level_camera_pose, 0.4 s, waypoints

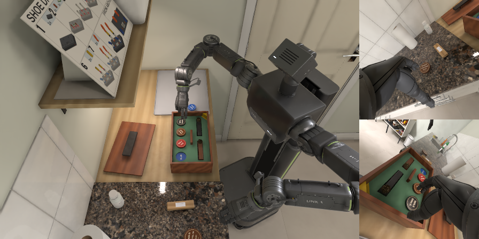R -3 950 814, -1 100 0, -9 0 -100, 58, tips 12 4 104, 20 75 105, 5 75 105, -8 34 55, -18 33 50. L 169 898 286, 0 100 0, 98 0 19, 81, tips 13 10 103, 18 -89 104, 3 -90 105, -11 -90 102, -24 -88 86. Base. Camera 1088, -2 78 63, 100 3 0
R499737453499600500491500400058t500500500i500500500m500500500r500500500l500500500 L542724322500600500598500519081t500500500i500500500m500500500r500500500l500500500 B500500500

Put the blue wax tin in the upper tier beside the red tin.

R506744475500600500546499411058
